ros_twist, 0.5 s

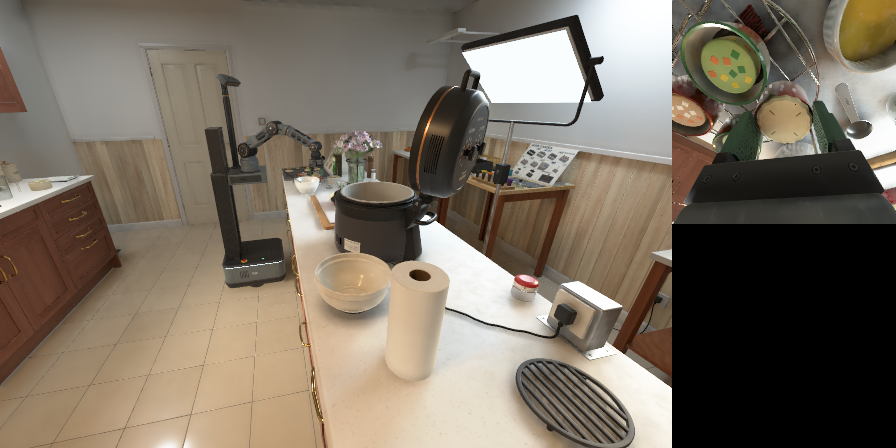R 535 -343 81, 0 0 -100, 87 -50 0, 66. Base. Camera 204 -2320 545, 21 89 -40, 97 -24 -1

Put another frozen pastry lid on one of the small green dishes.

twist: {linear: {x: 0.000, y: 0.004, z: 0.038}, angular: {x: 0.00, y: 0.00, z: 0.00}}
gripper: {position: 0.077}
cmd_vel: {linear: {x: 0.000, y: 0.000}, angular: {z: 0.000}}
